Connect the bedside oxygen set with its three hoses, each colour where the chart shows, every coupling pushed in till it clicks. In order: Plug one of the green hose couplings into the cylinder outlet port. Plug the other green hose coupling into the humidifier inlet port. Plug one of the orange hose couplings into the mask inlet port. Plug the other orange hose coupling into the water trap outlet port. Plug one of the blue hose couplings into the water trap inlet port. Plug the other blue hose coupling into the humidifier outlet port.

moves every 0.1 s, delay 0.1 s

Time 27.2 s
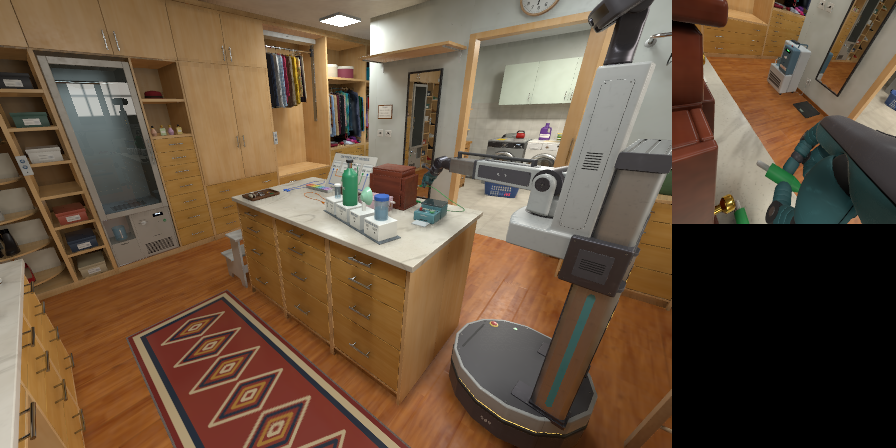C523 R645619689468595506516500599000t518536603i519560604m507532574r492528567l484530558e670575636

R495456488t503519487i505481485m500500497
R496456487t503522485i505479483m500501497r500500497l500501499
R497455487t504524482i506478481
R498453486499501500500
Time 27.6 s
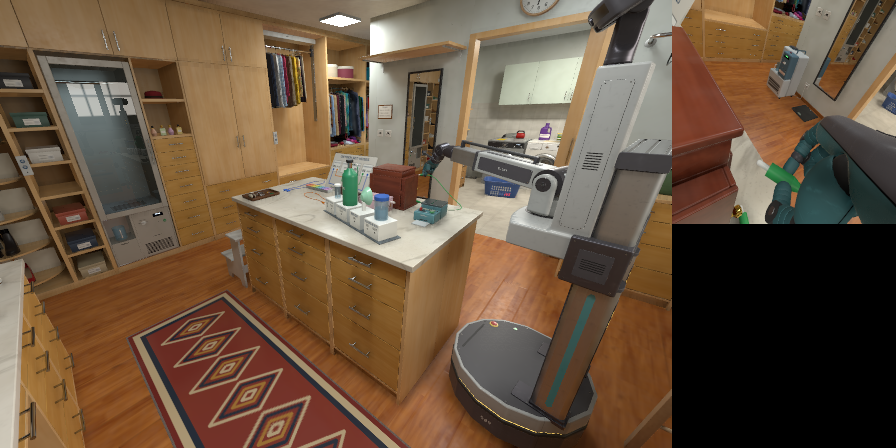C523 R643600683468595506516499599000t517536603i519559603m507533570r492528565l483531556e668558630

R497451485r500501498
R496450483500501501500
R495450482
R494450481500501501500
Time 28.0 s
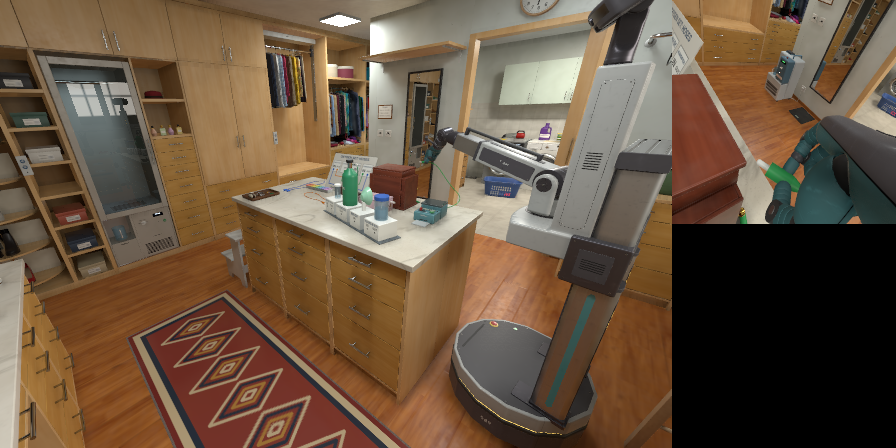C523 R641578675467594507518500598000t518537603i519559603m507533570r492529564l483531556e667540623

R491452480
R487453479500501501500
R484455478
R480457477499501501500
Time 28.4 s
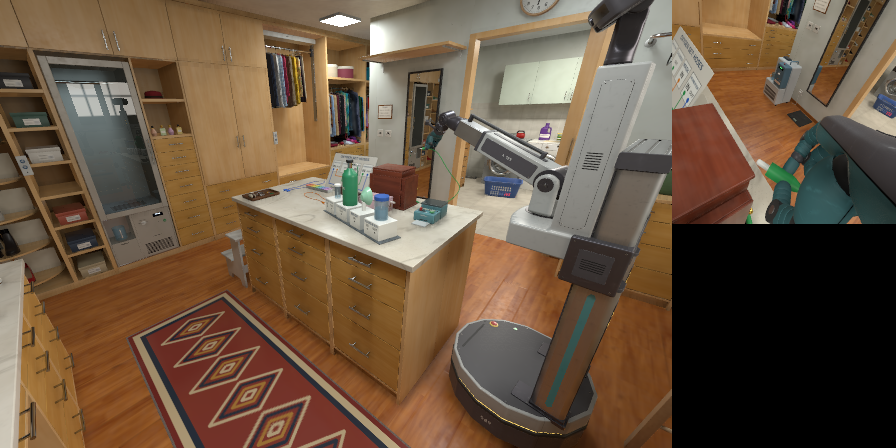C523 R636557666466594508520499598000t518537604i519559603m507533570r492529564l483531556e662523615

R476459476499502501500
R473461475
R471465474500501501500
R468469473500502501500
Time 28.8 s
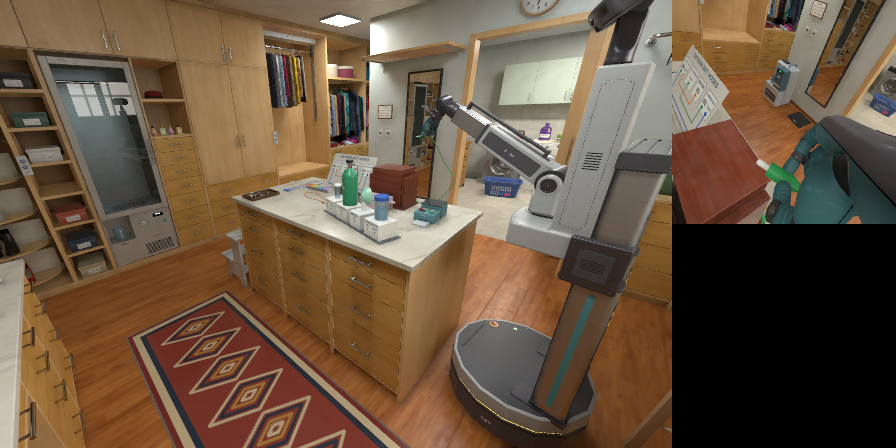C523 R625540655465593509523500597000t518537604i519559603m507533570r492529564l483531556e652508606

R465472472500502501500
R462476472500501501500
R460481472500501501500
R458485471500502501500
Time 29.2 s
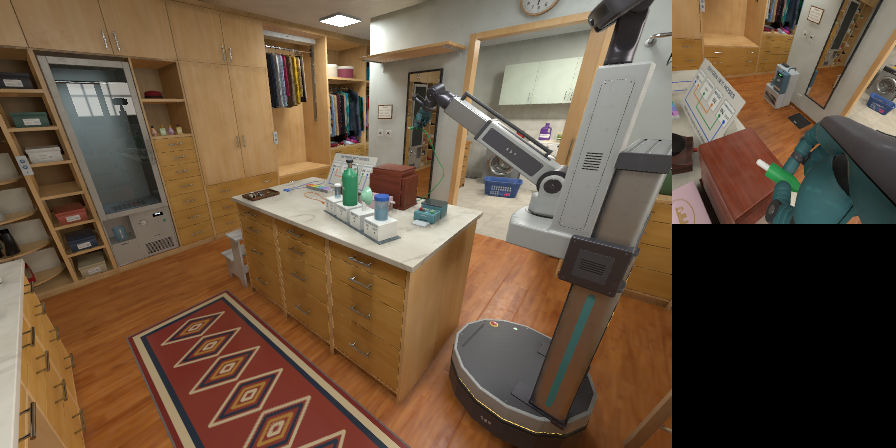C523 R608529642464593510526499597000t518537604i519559603m507533570r492529564l483531556e637499596

R457488472
R456491472499501501500
R455493473499501501500
R455494474500501501500
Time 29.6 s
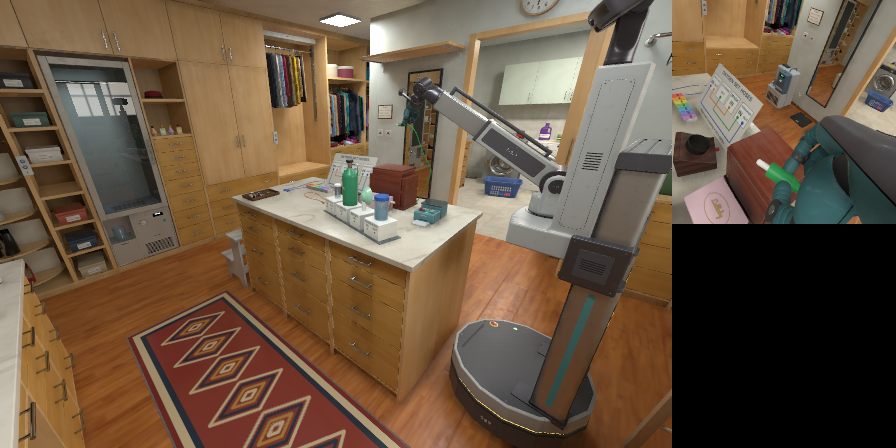C523 R588524630464592511528500596000t518537604i519559603m507533570r492529564l483531556e618494586

R455495474500501501500
R455496473500501501500i505478482
R457496470500501501500
R460497466500501502500
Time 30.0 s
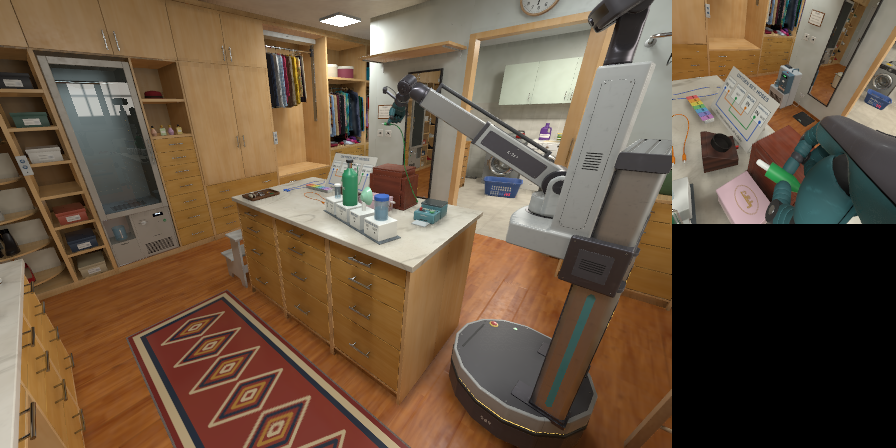C523 R568522618463592513530499595000t518537604i519559604m507533570r492529564l483531556e600492576

R467498460
R474499456
R482499453
R489500453499501500500t504520484i504481486m500500499
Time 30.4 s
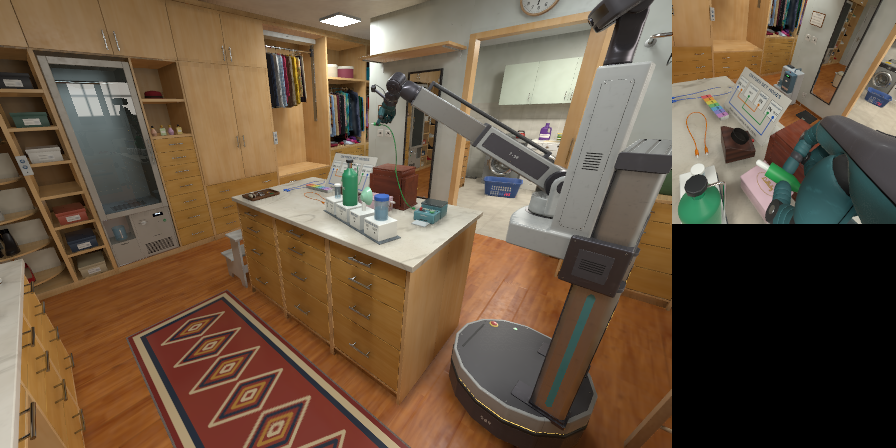C523 R555522599462591513531499595000t518537604i519559604m507533570r492529564l483531556e588491559

R494500461t503516488i503485490m500499498r500499497l500500499
R497500472t502513491i502488493r500499498
R499500483m500500499
R500500491t502510493i502489494l501500501
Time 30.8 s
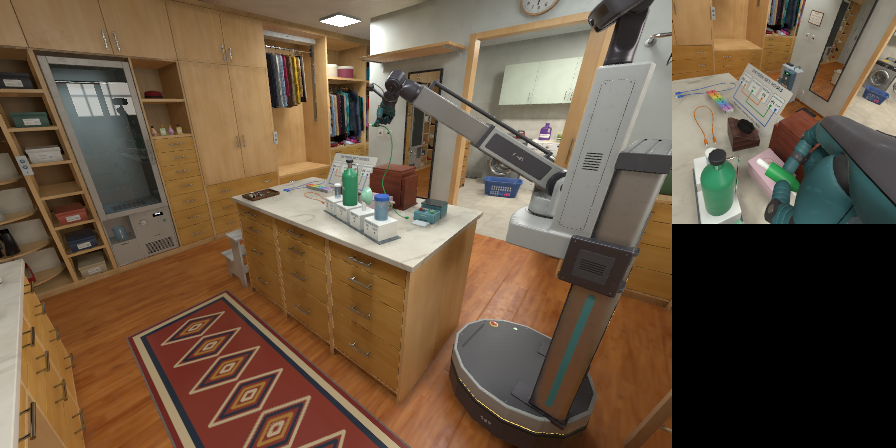C523 R552522585462591513532500595000t518537603i520560604m507532568r492528562l483531555e586491547

R500500497i501489493m500501501
Rr499501500
hold
hold
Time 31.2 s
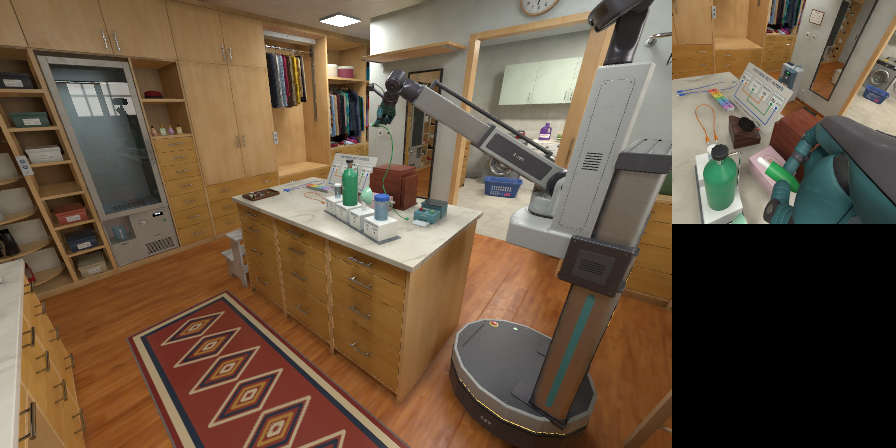C523 R552522584462591513532500595000t519536603i519560604m507532569r492529563l483531555e586491546

hold
hold
R501499503
hold
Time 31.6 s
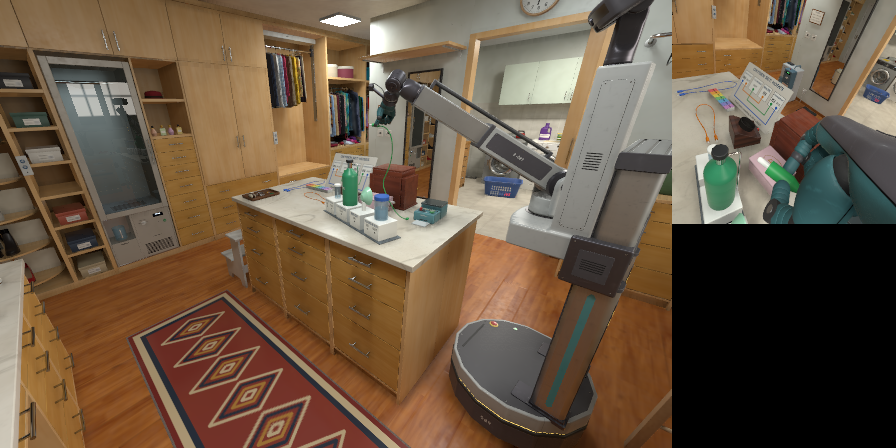C523 R552522584462592513532500595000t519536603i519560604m507532570r492529563l483531556e586491546

hold
hold
hold
hold
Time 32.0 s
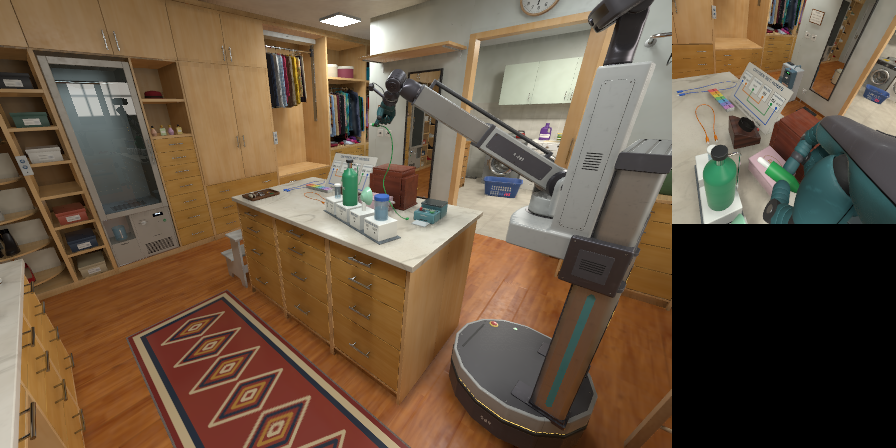C523 R552522585462592513532500595000t519536603i519560604m507532570r492529563l483531556e586491546

hold
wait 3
B500501499
B497504496
Rt500510494l501500501 B491510490
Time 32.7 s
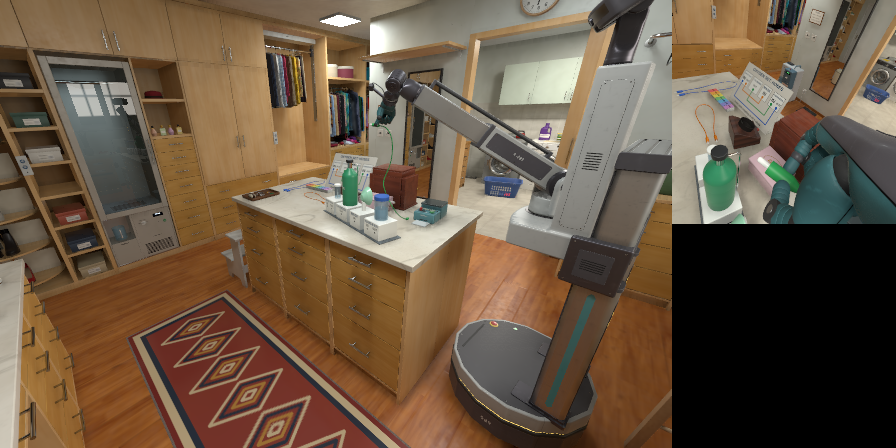C523 R552522585462591513532500595000t519536603i519560604m507532570r492529563l483531556e586491546

B485517483
B480523477
B475528472
B471532468
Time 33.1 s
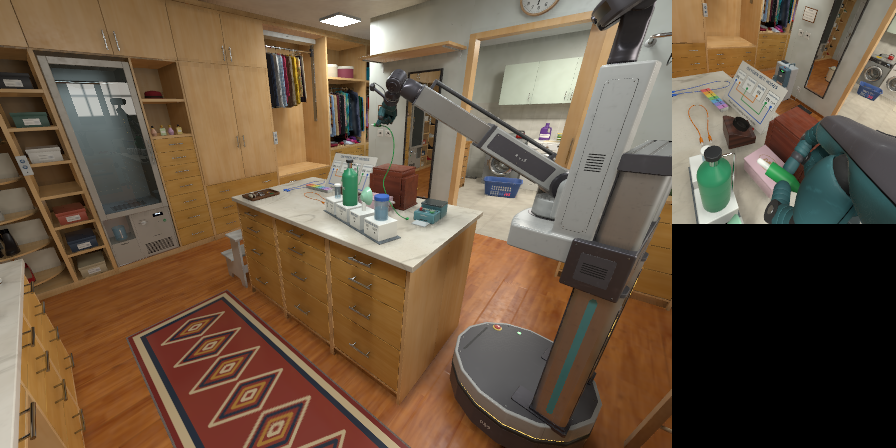C523 R555522584463592515537500593000t518536603i519560604m507532570r492529563l483531556e587491543

B469535465
B468537463
B469537464
B470535466
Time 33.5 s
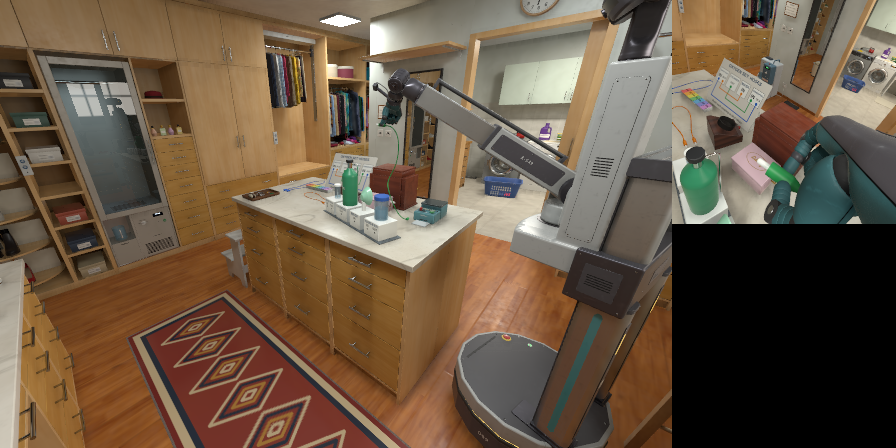C523 R561522582464591519547500588000t518536603i519560604m507532570r492529563l483531556e587491538

B473531468
B476527473
B481521479
B487515485
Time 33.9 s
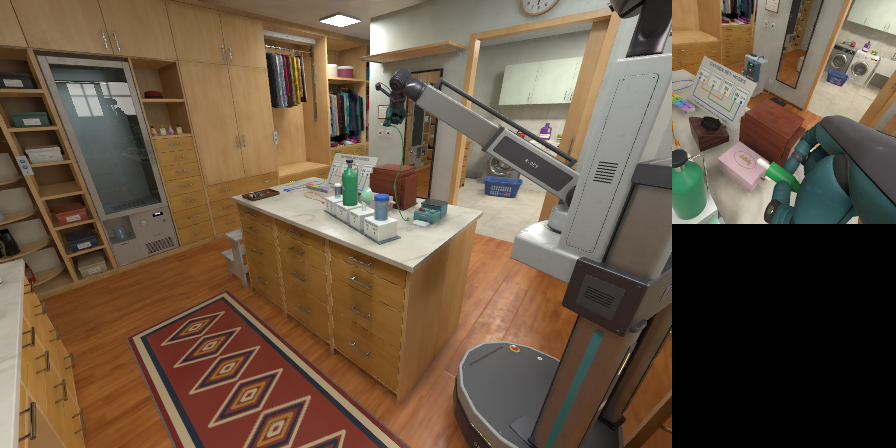C523 R565521580466591522555500584000t518536603i519560604m507532570r492529563l483531556e588491535

B493508492
R501500503500500500500
B500501499
B499501499
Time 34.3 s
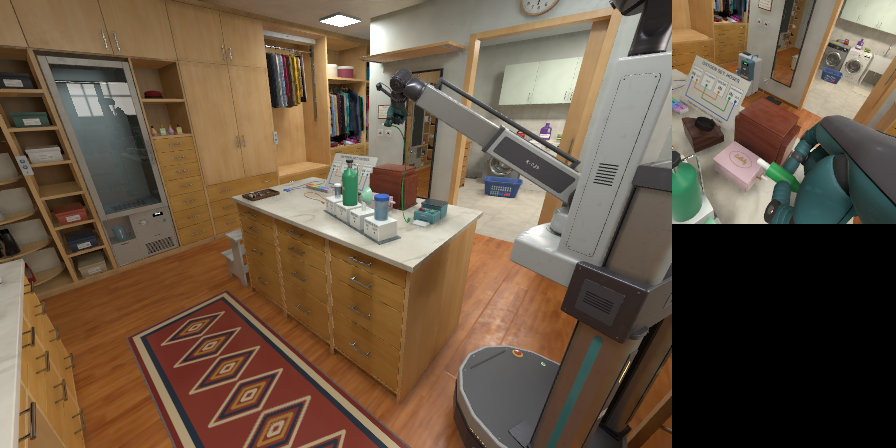C523 R566521580467591523557500582000t518536603i519560604m507532570r492529563l483531556e588491534

B498502498
R500500500 B498502498
B497503497
B496504496
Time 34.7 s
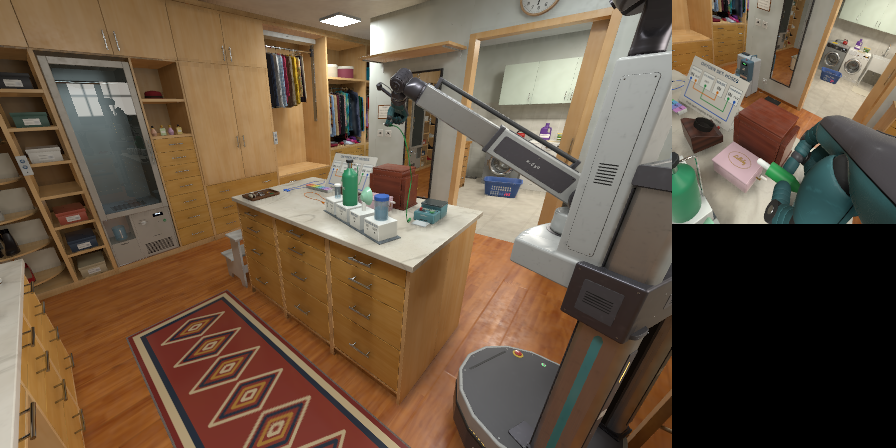C523 R566522580467591523557500582000t518536603i519560604m507532570r492529563l483531556e588491533

B496504495
B496505495
B495506495
B494506494
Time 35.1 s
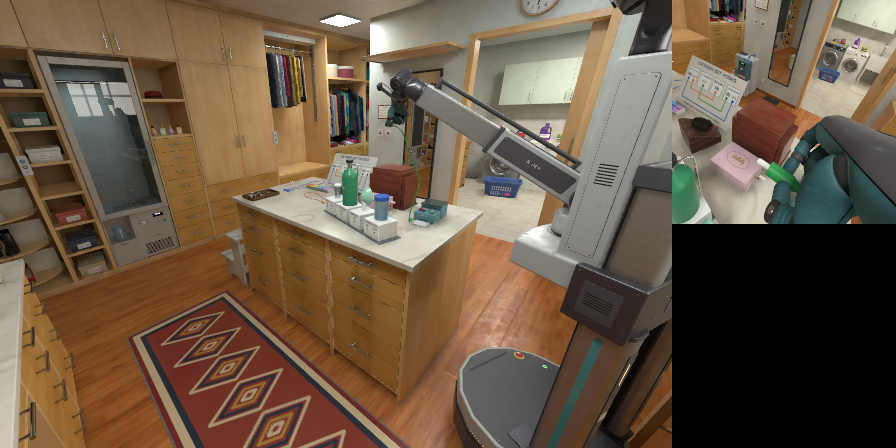C523 R567522580467591524558500581000t518536603i519560604m507532570r492529563l483531556e588491533

B494506493
B494507493
B493508493
Ri503488492 B493508492
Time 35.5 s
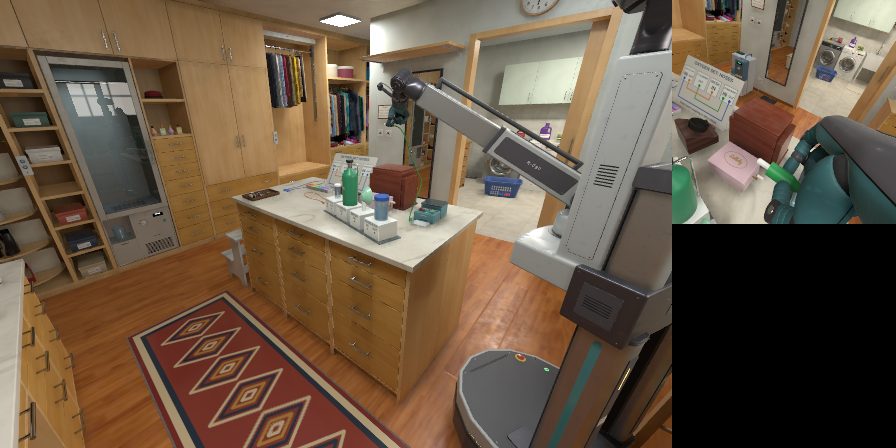C523 R568522579468591524560500580000t518536603i519560604m507532570r492529563l483531556e588491532

B493507492
B493508492
B493508492
B493508492
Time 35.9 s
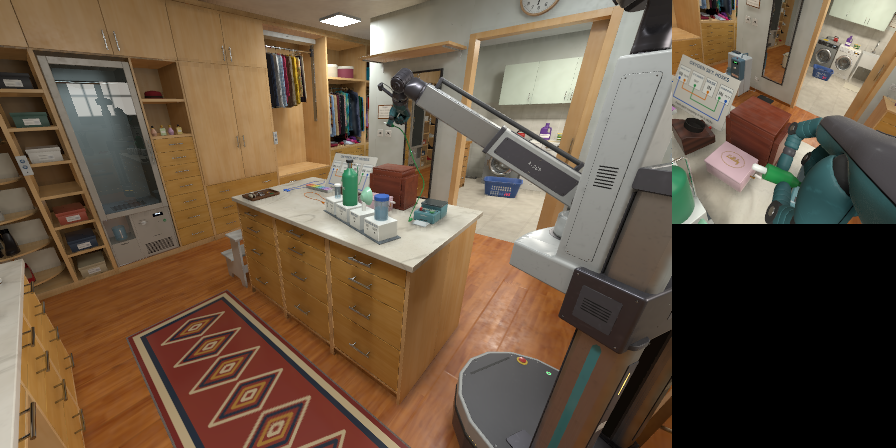C523 R569522578468591525562500579000t517536604i527558603m507533570r492529563l483531556e588491531

B493508492
Rt504511493 B493508492
B493507492
B493507492
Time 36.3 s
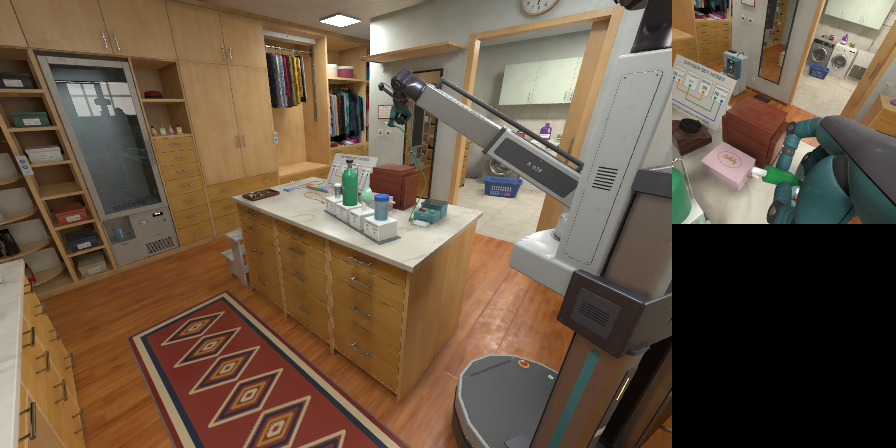C523 R570522578469591526564500577000t517537604i527558603m507533570r492529563l483531556e588491530

Rt505511492i495490494 B493507493
B494507493
Ri494489493 B494507493
B495506494
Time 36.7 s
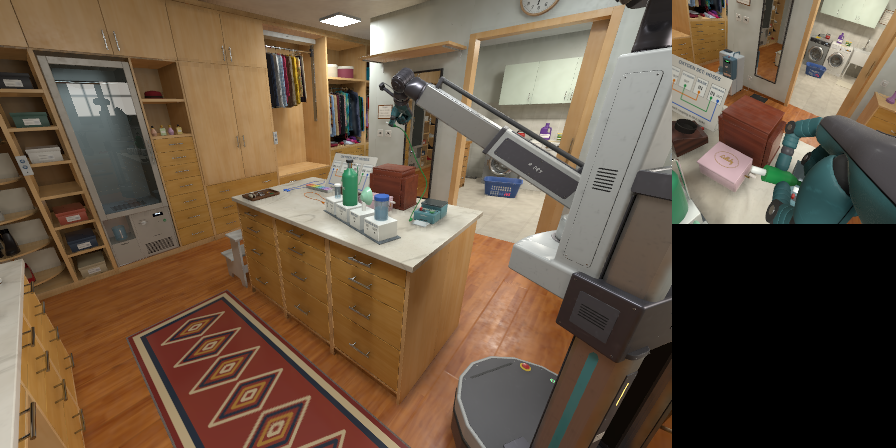C523 R571522577470591527566500576000t518536605i527557603m507533570r492529563l483531556e588491529

B495505495
Rt504511491i497489493 B495505495
B496505495
B497504496
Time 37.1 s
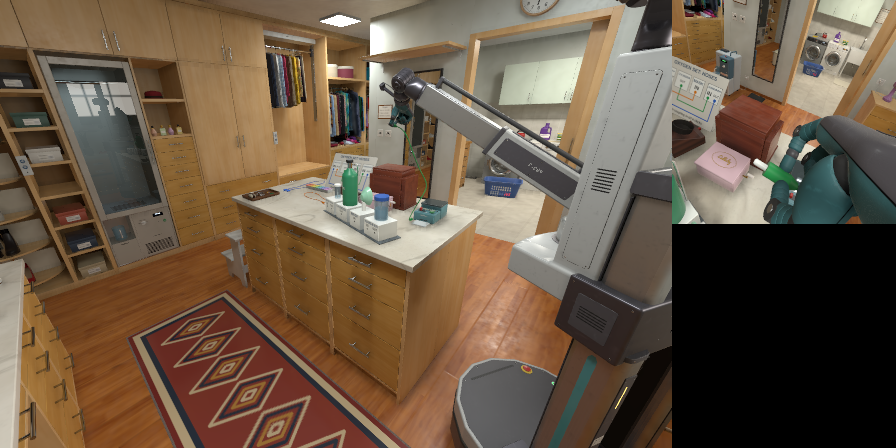C523 R572522577470591527567500574000t520536604i524559603m507533570r492529563l483531556e587491528

B497503497
B498502498
B498502498
hold
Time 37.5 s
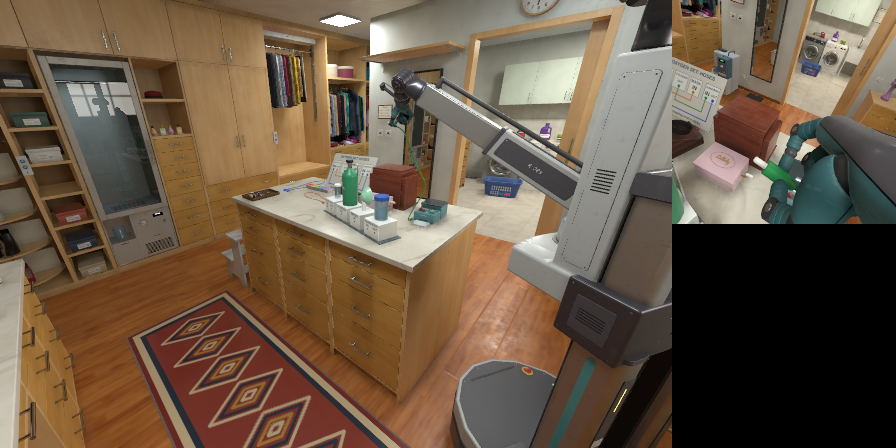C523 R572522576470591527567500574000t521536604i525559603m507533570r492529563l483531556e587491528

hold
hold
hold
hold
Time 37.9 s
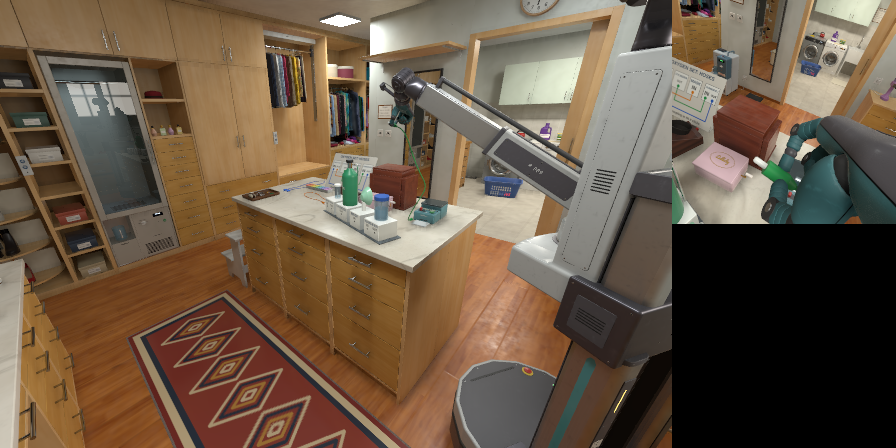C523 R572522576470591527568500574000t521536604i525559603m507533570r492529563l483531556e587491528

hold
hold
hold
hold
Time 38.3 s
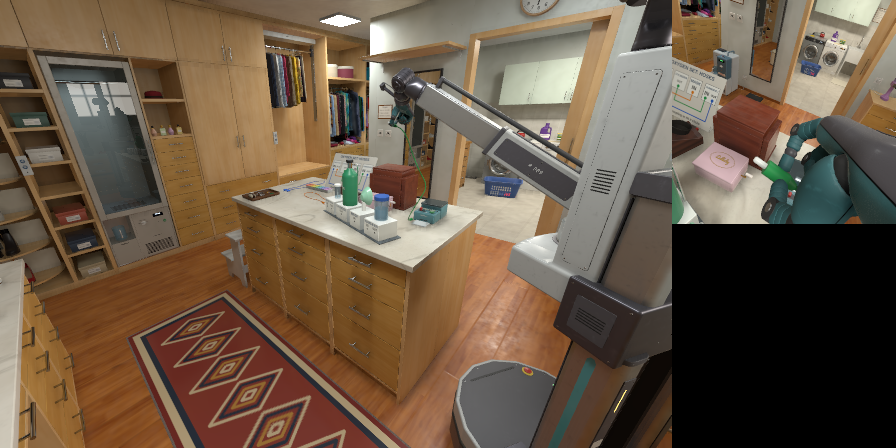C523 R572522576470591527567500574000t521536604i525559603m507533570r492529563l483531556e587491528

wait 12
R502501499499502502500
R504504496499505503500
R507506492498508505500
R508509488497510508500
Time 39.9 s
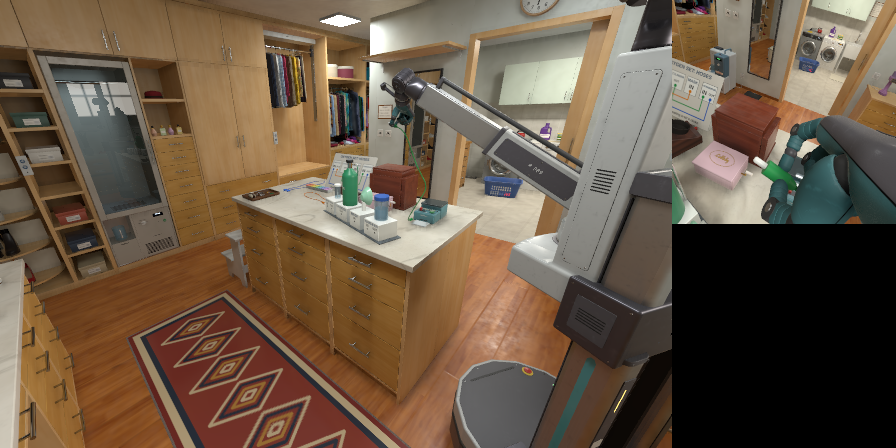C523 R573523575469591528571503570000t521536604i525559603m507533570r492529563l483531556e588492526

R509510486496512509500
R510511485496513509500
R510511484496514510500t502515489i497486491
R510511484496514510500t502517487i498484489
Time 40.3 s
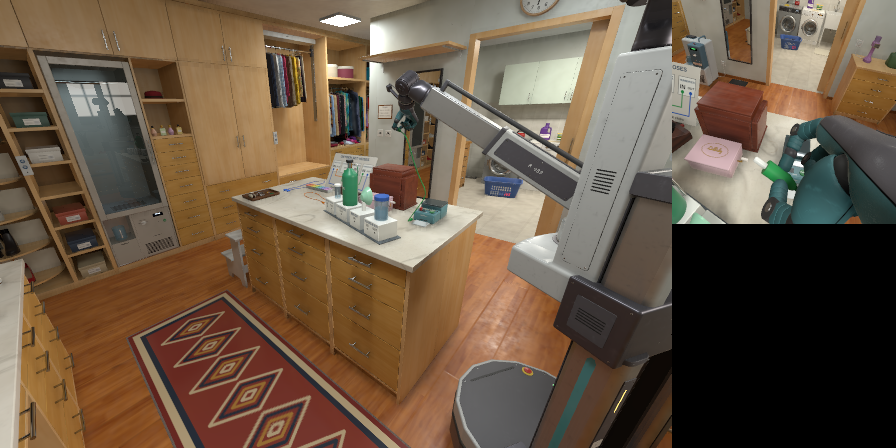C523 R576527568461587531581517556000t521536604i524559603m507533570r492529563l483531556e592495522

R509511485495513510500t502519485i499482488
R509511485495513509500t502522483
R510510485496513509500t502524480i504481487
R509510486496513509500t502525479i505480486
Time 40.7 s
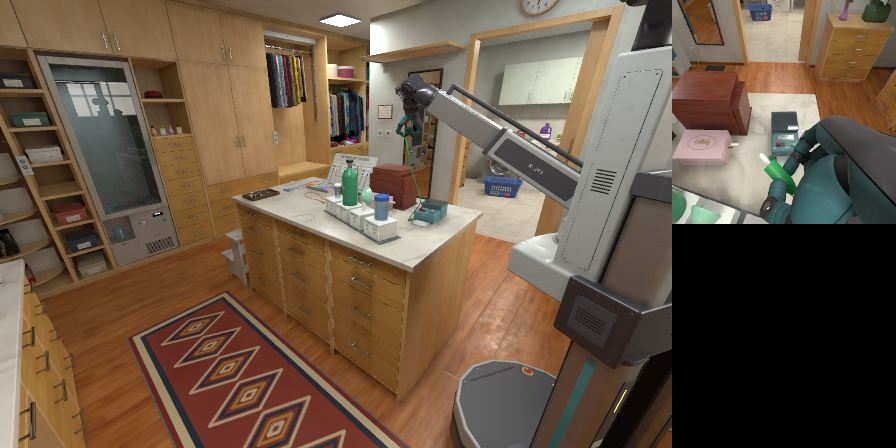C523 R579532560455582535587532537000t523536604i519558603m507533570r492529563l483531556e596498517

R508508489496511508500t501528477i505478485
R506506492497508506500
R504504496498505503500t500526478i505480486
R503502498499502502500t500523481i504483489m500499499r500500498l501500500
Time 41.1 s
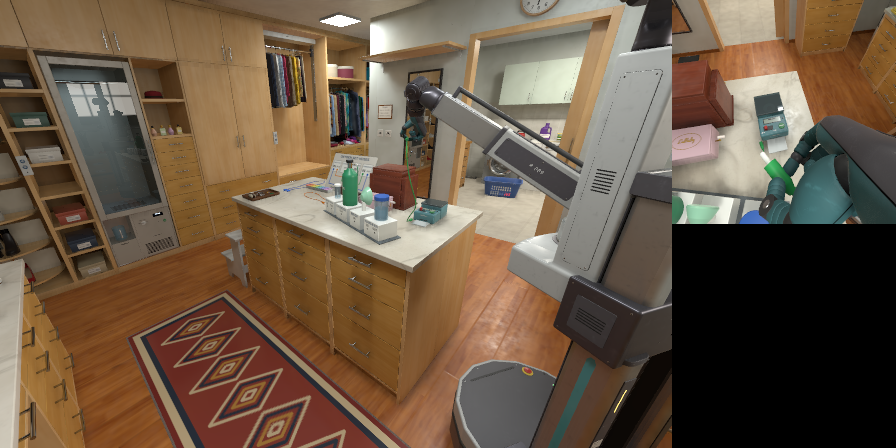C523 R582535555451578539587543523000t523537605i519558604m507533570r492529563l483531556e599500515

R502501500499501501500t499519485i503486492m500499498r500499498l500500499
Rt498515488i502490495m500499499
Rr500500499
Rm500501501l501500501
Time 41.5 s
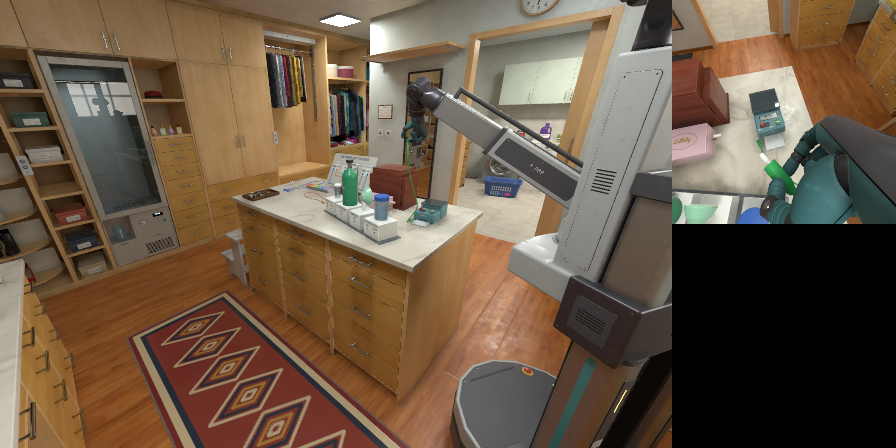C523 R582536555451578540587544521000t522537605i519559605m507532568r492528562l483531555e599500514

hold
hold
hold
hold
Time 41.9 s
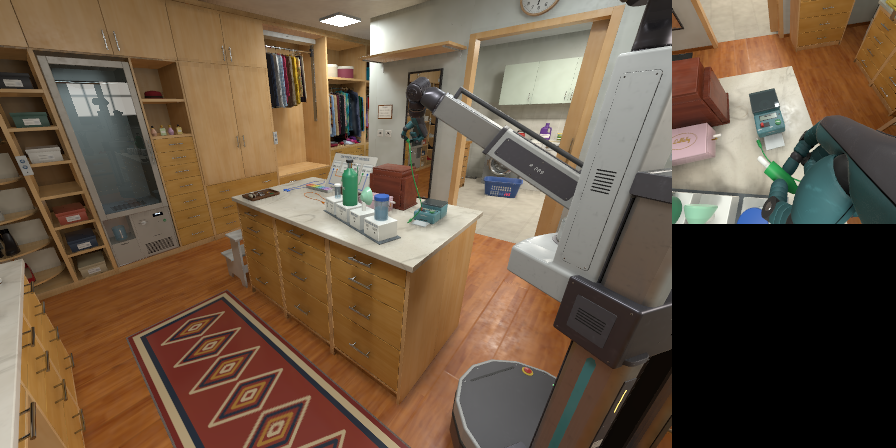C523 R582536555451578539587544521000t521537604i519560605m507532569r492528563l483531555e599500514

hold
hold
hold
hold
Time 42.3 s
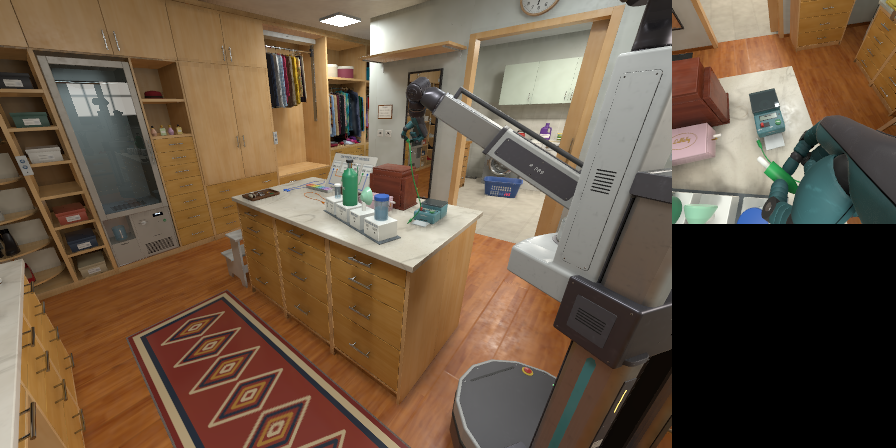C523 R582536555451578539587544521000t521537604i519560605m507532569r492529563l483531555e599500514

Rt500515490i502488493r499500500l501500502
hold
hold
hold
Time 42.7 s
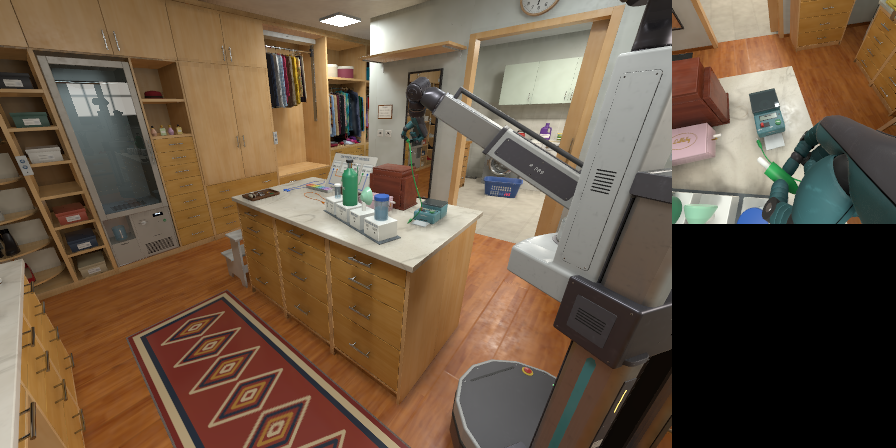C523 R582536555451578539587544521000t520536604i519559605m507532569r492528564l483531556e599500514

hold
hold
hold
hold
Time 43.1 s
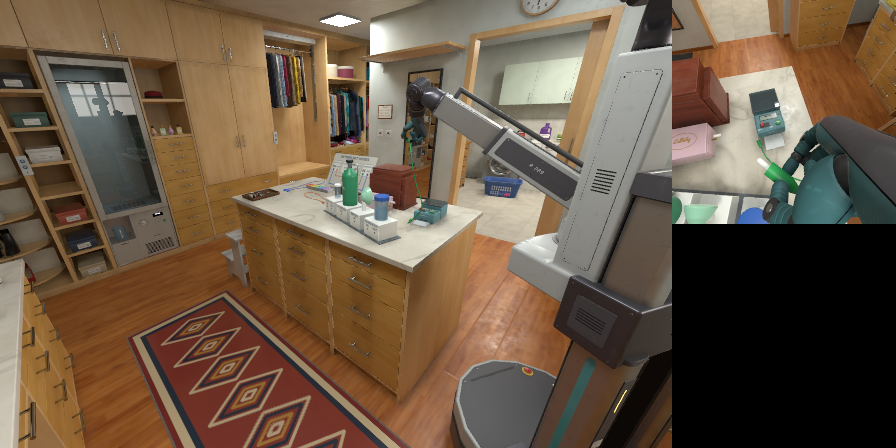C523 R582536555451578539587544521000t520536604i519559605m507532569r492528564l483531556e599500514

hold
hold
hold
hold
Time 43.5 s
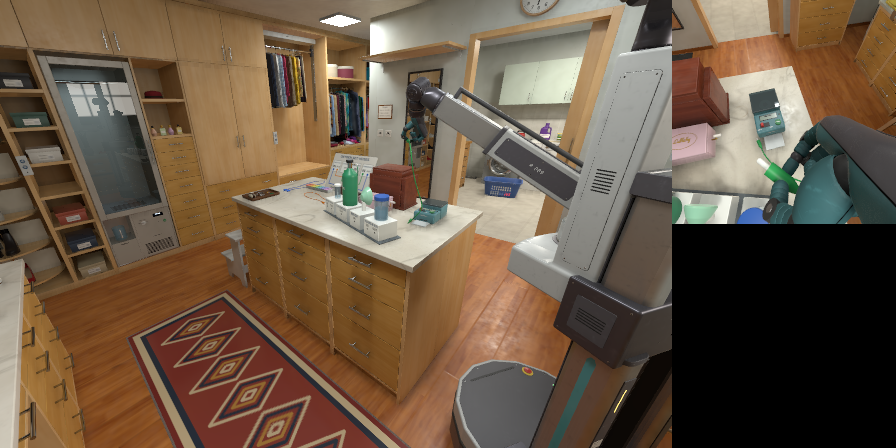C523 R582536555451578539587544521000t520536604i519559605m507532569r492528564l483531556e599500514

hold
hold
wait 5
Rt500515489l500500501
hold
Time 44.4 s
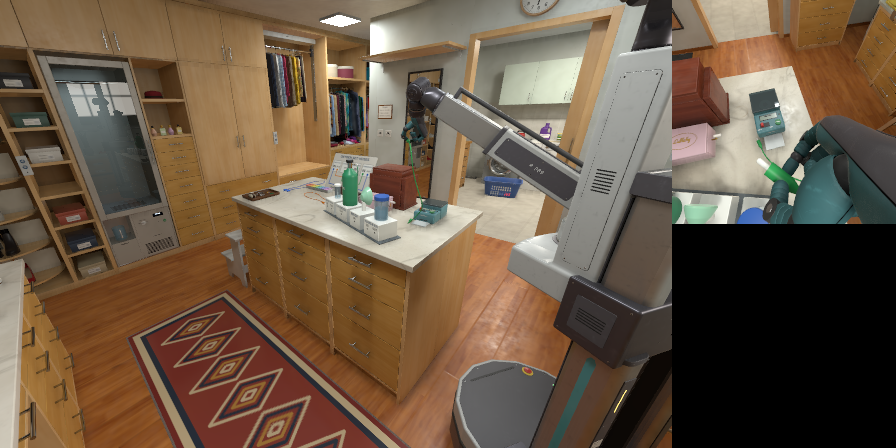C523 R582536555451578539587544521000t520536604i519559605m507532569r492528564l483531556e599500514

hold
B500502498
B502510491
B505523480
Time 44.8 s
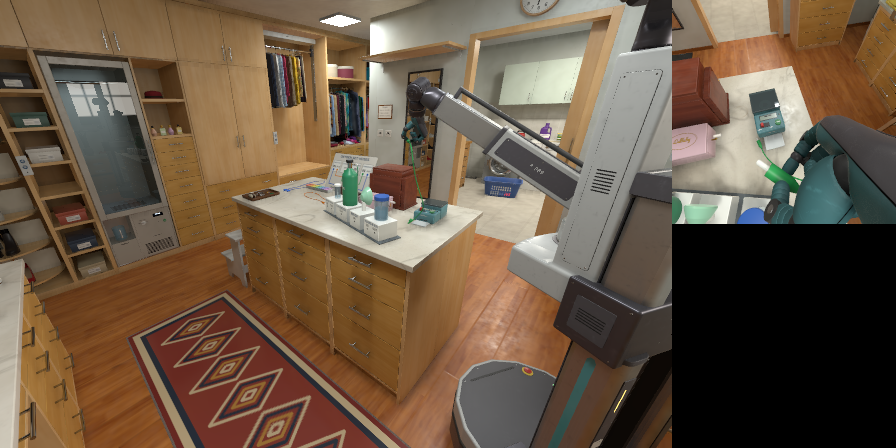C523 R582536555451578540587544520000t519536604i519559605m507532569r492528564l482531556e598500515

B508536468
B510546459
B512552453
B512554451
